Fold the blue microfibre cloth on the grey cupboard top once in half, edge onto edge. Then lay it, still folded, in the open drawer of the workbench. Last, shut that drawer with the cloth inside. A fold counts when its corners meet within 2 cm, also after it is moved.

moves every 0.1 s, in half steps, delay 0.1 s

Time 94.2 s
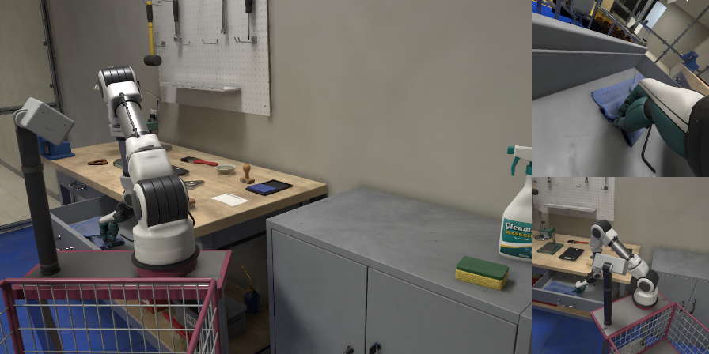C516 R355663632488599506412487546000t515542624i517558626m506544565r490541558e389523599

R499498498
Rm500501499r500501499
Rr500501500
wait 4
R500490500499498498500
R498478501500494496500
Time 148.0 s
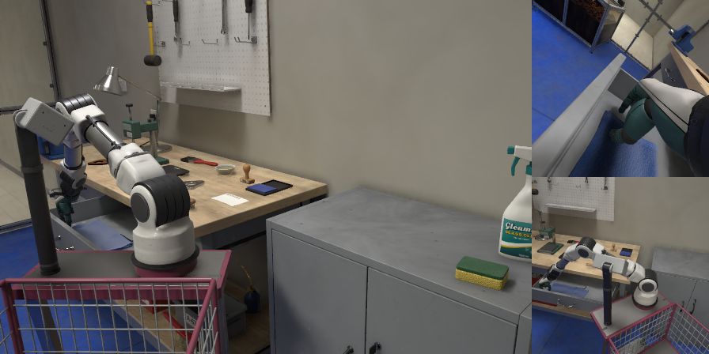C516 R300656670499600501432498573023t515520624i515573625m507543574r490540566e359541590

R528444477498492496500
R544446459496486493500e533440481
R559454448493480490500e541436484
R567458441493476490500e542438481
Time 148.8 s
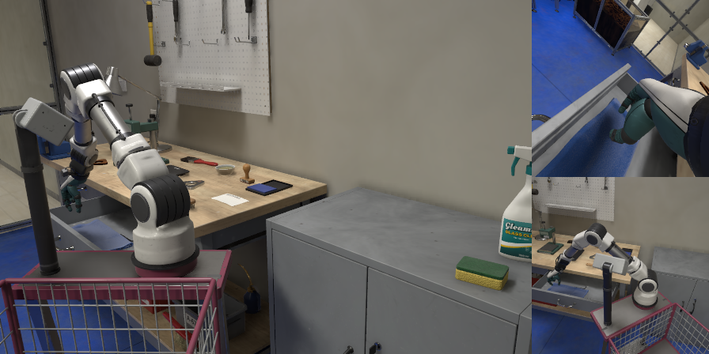C516 R319637653508600495417510556022t515520624i515573625m507543575r490540566e371519580

R538476465495486494500e518476482
R521486480e508488489
R507494492499498498500e501498497
hold
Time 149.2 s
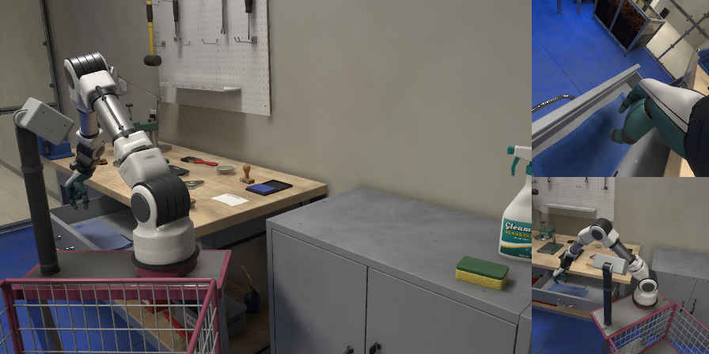C516 R327632645513599493413515546022t515520624i515573625m507543575r490540566e376512576

hold
hold
Rt500497501i500505501m499500504r500500501
R502498499t500487502i501513502m499505522r500498513
Rt500476501i502522501m498527543r499507537
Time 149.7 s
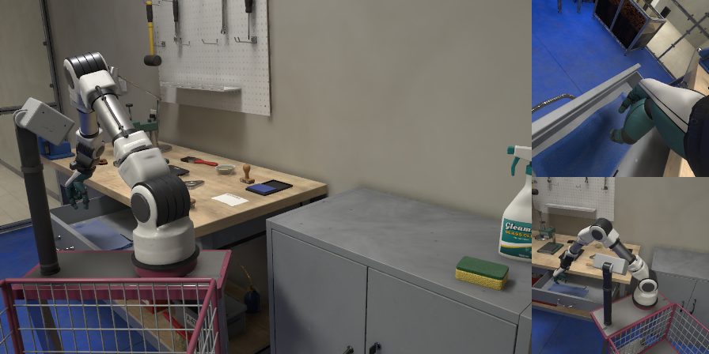C516 R327632645514599493413515546024t515520624i515574626m506543576r490540566e376512576

Rt500473498i505523498m498552543r497544552
Rt500481497i505519497m497551525r498561540
Rm501532507r499551516
Rm501517500r500526501
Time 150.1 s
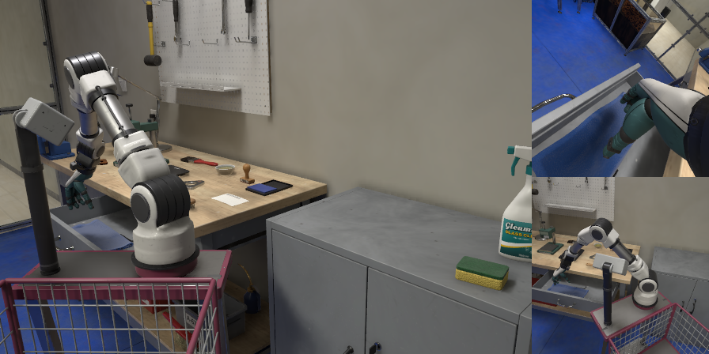C516 R327632646514599493413515546089t515491624i520601625m503589625r488577622e376512576

Rr500512498
hold
hold
hold
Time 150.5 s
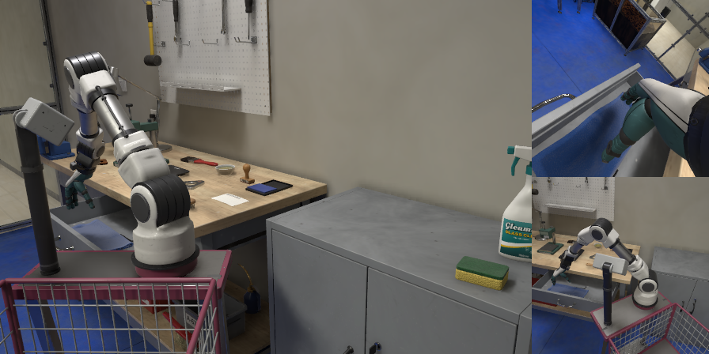C516 R327632646513599493413515546096t515488623i521606624m504606625r488605622e376512576

hold
hold
R485488497510518506500
R470480495520534512500
R471480492520532512500
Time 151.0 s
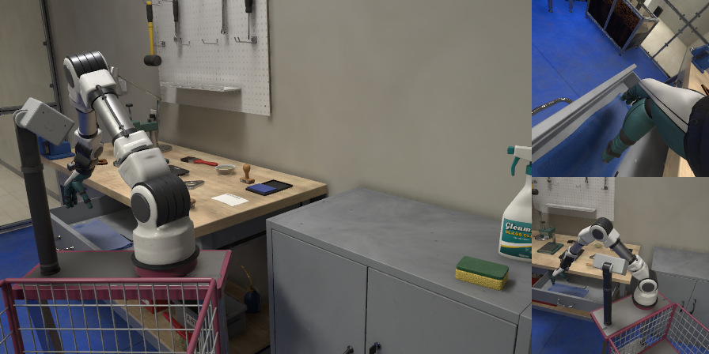C516 R326632646511599495415513551096t515488623i521606624m504606625r488606622e376512575

R485492492515526508500e553486529
R488492495513522507500e576492556
R485484497513520507500e568498555
R473478496517526512500e541502535
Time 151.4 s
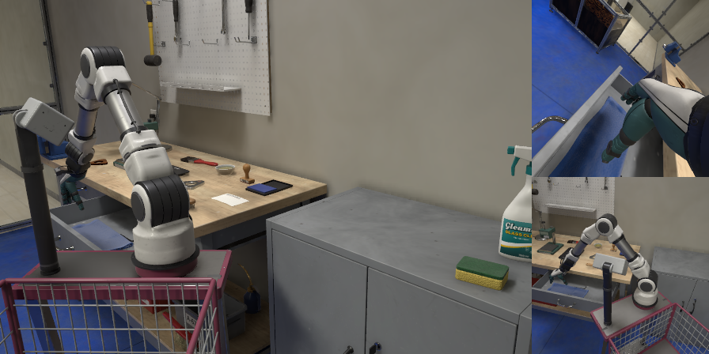C516 R321629645504600506428499570096t515488623i521606624m504606625r488606622e386508579

R466480490521536514500e512508519
R461480490525542519500e477510498
R459482490527544518500e452514484
R452484486526546516500
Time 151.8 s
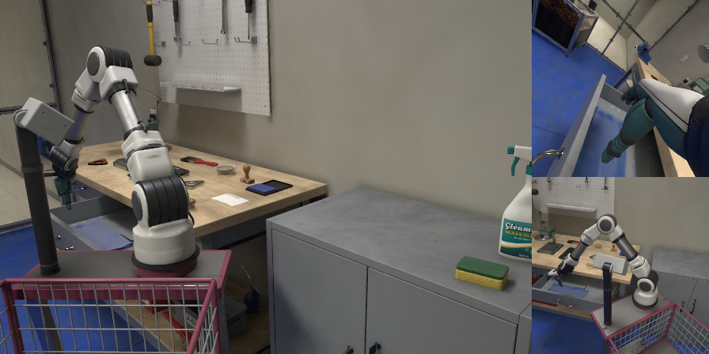C516 R314625645497598521450480584096t515488623i521606624m504606625r488606622e390509583

R447488484524546512500
R436492481517548503500
R418496475508552494500
R405502468499554489500
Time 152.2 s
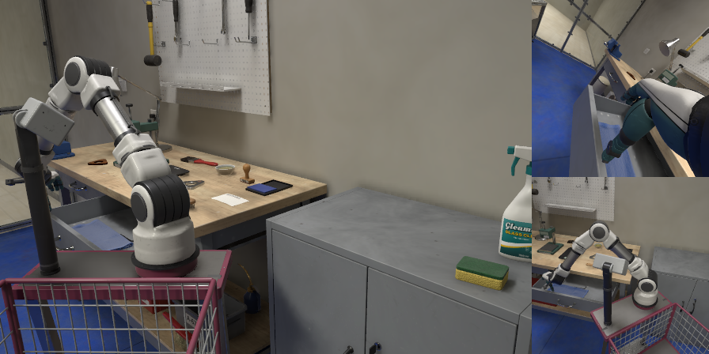C516 R302623642502593535483465592096t515488623i521606624m504606625r488606622e375515579

R400508461496554488500
R406520460496552488500
R418534468498548487500
R444554479500534491500
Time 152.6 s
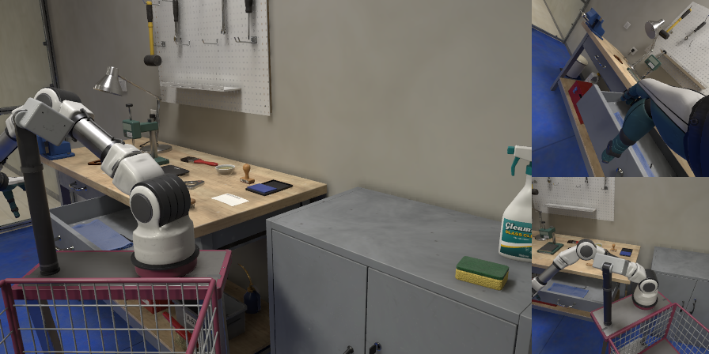C516 R282627635522593528517468593096t515488623i521606624m504606625r488606622e352535576

R469576487500516496500
R487590493e471578506
R496596497
R501590502501498502500
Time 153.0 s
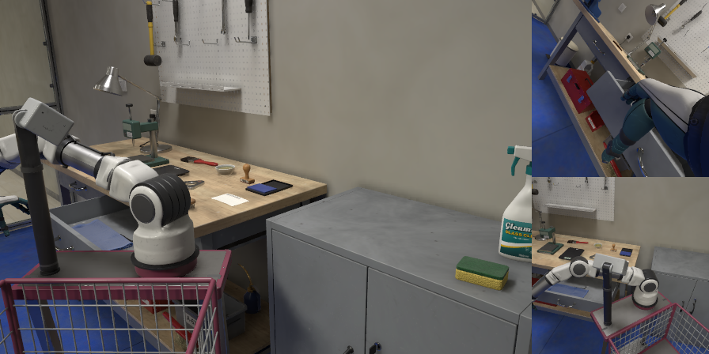C516 R276641632529593524526468591096t515488623i521606624m504606625r488606622e340558574

R504580503
R512558510
R522532518
R532512527502500499500
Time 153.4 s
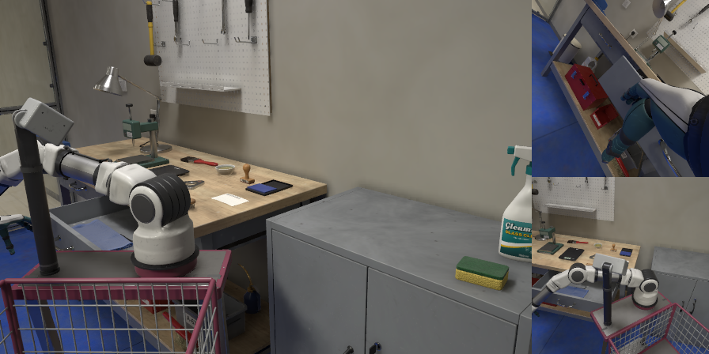C516 R277660634528593525526468591096t515488623i521606624m504606625r488606622e337569575

R538502530504500498500
R547502539506500495500
R557504550509500491500r499503499
R567508560510502488500r497508498e518500531
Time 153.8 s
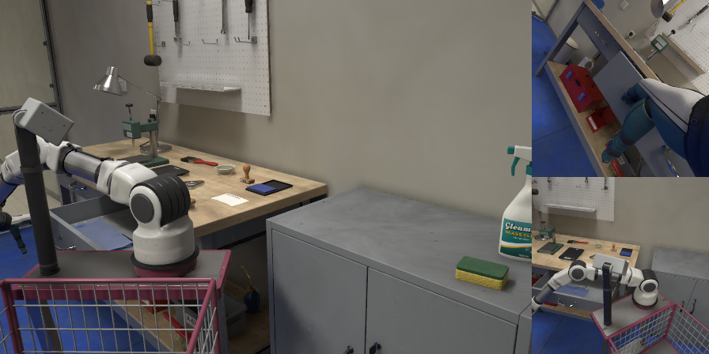C516 R284661639530591527525465590096t515488623i521606624m504606625r491600623e339567578

R569506561510502488500r496510498e519502533
R568506559510500488500r496511498
R568504559512500489500r496512497
R568504559512500489500r496512497
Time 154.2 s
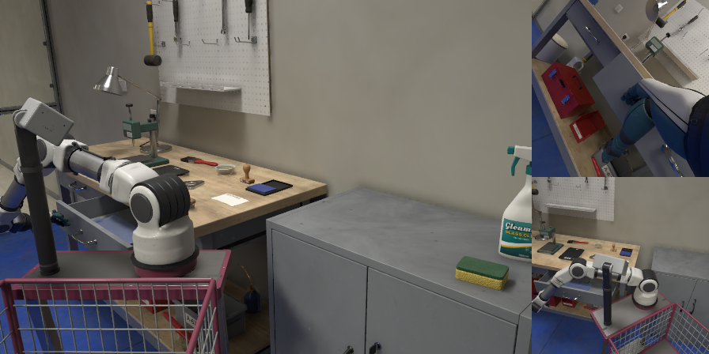C516 R299663653538586535521455587096t515488623i521606624m504606625r489602623e342567583

R567504560512502487500r496513496
R567502560512502487500r496512496
R569504561512500487500r496512496
R568504559512500487500r496512495
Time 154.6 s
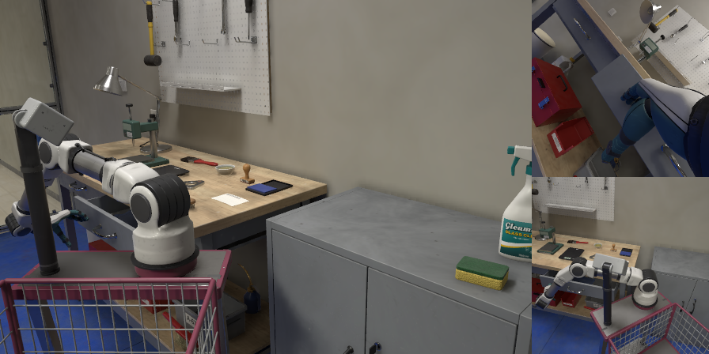C516 R312665665546579541517447583096t515488623i521606624m504606625r488605622e345569587

R567504560512500487500r497511496
R568500559511500490500r497511496e521514532
R569498561508500494500
R564496555r498509497
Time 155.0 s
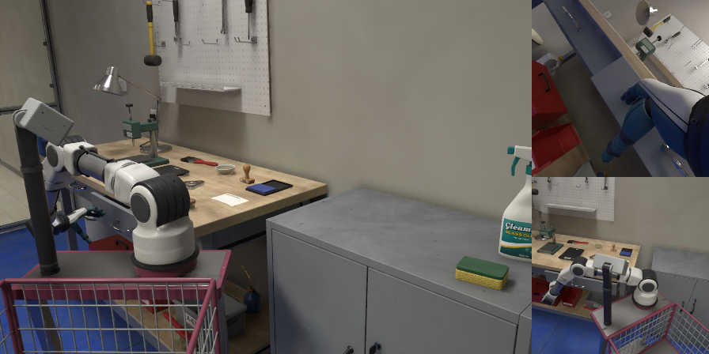C516 R326666677552572547512440579096t515488623i521606624m504606625r487608621e347572592

R550496544
R537494533
R531496525r500503499
R526496520
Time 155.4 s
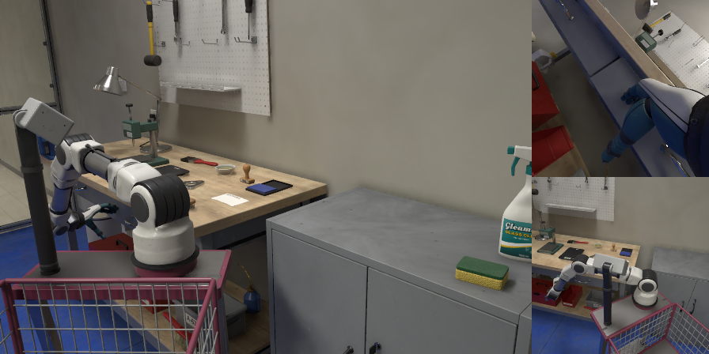C516 R335666686552571548512439578096t515488623i521606624m504606625r486612620e352572597

R524496521r500502500
R521496519r501500500
R520496517r501494502
R521498514r501495502
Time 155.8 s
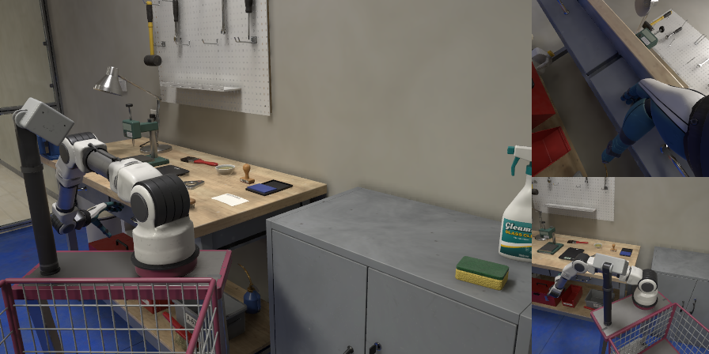C516 R339666690552570548511438578096t515488623i521606624m504606625r487611620e354571599

Rr499497501
hold
hold
Rr496502500
Rr496503500
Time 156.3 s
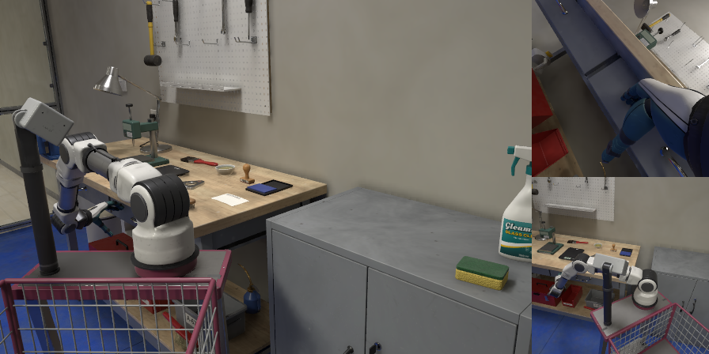C516 R340665690553569549510437577096t515488623i521606624m504606625r490605621e354571599

Rr495503500
Rr495504500
Rr494504500
R503502496
R489500483r493505500
R469496466
R450492451r500501500
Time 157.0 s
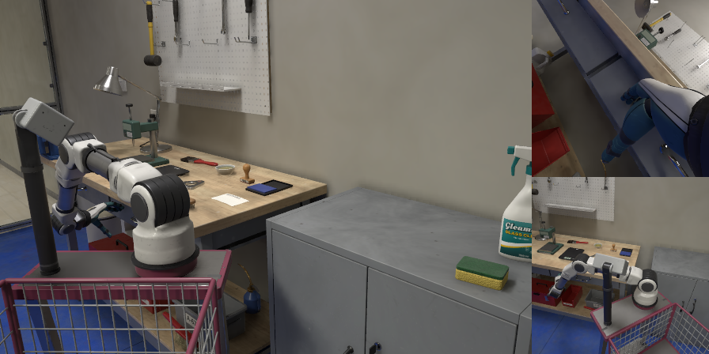C516 R338666689553570548511438578096t515488623i521606624m504606625r484609622e353572599

R440488443r503498500
R442484444r504497500
R449468443
R455448442
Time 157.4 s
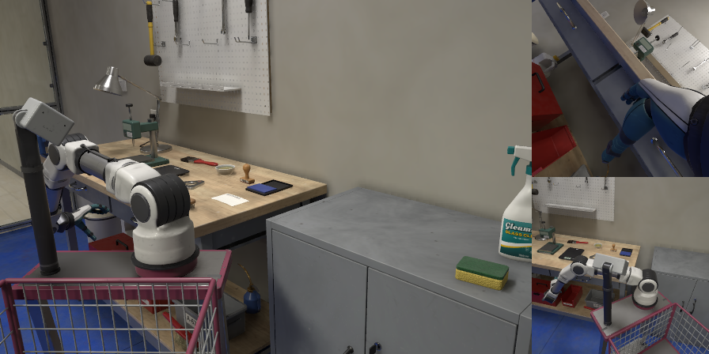C516 R326664677552571547512439578096t515488623i521606624m504606625r487607622e349571593

R465432448e496452475
R471428452
R482438464
R485452471
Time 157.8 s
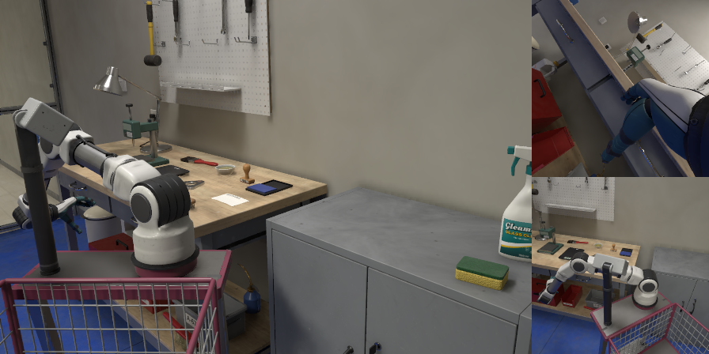C516 R318650667552571548512439578096t515488623i521606624m504606625r487607622e347561587

R491472482
hold
hold
hold
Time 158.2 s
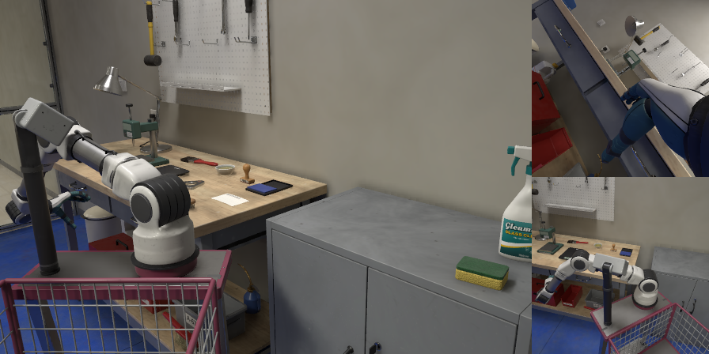C516 R316646664552571547512439578096t515488623i521606624m504606625r487607622e347556584

hold
hold
hold
hold
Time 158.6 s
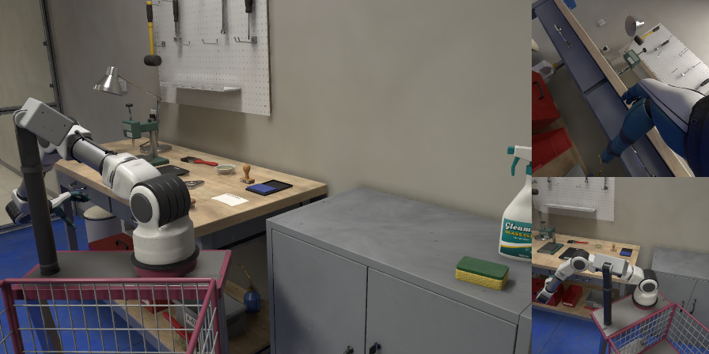C516 R317646664552571547512439578096t515488623i521606624m504606625r487607622e347556584

hold
hold
hold
hold
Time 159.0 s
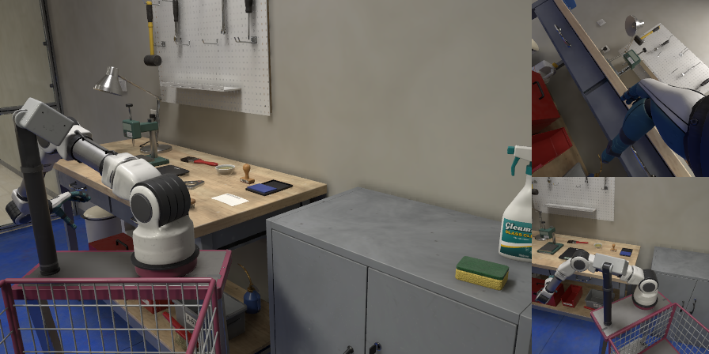C516 R317646664552571547512439578096t515488623i521606624m504606625r487607622e347556584

done
